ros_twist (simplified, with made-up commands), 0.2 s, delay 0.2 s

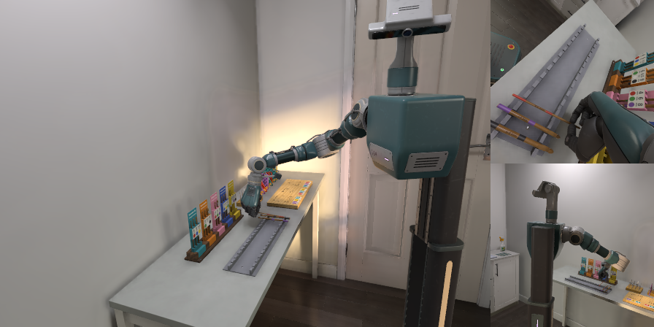R 450 -390 54, -11 -36 -93, 46 81 -37, 0, tips 17 37 106, 19 52 108, 6 44 70, -10 41 63, -22 40 57. Base. Camera 523 851 625, -3 -96 -26, -100 4 -5

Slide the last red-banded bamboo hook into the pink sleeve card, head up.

twist: {linear: {x: 0.128, y: 0.086, z: 0.181}, angular: {x: -0.40, y: -1.19, z: 0.17}}
gripper: {position: 0.000}
thumb: {thumb_x: 0.000, thumb_y: 0.000, thumb_z: 0.000}
index: {index_x: 0.000, index_y: 0.000, index_z: 0.000}
middle: {middle_x: 0.000, middle_y: 0.000, middle_z: 0.000}
ring: {ring_x: 0.000, ring_y: 0.000, ring_z: 0.000}
little: {little_x: 0.000, little_y: 0.000, little_z: 0.000}
cmd_vel: {linear: {x: 0.000, y: 0.000}, angular: {z: 0.00}}
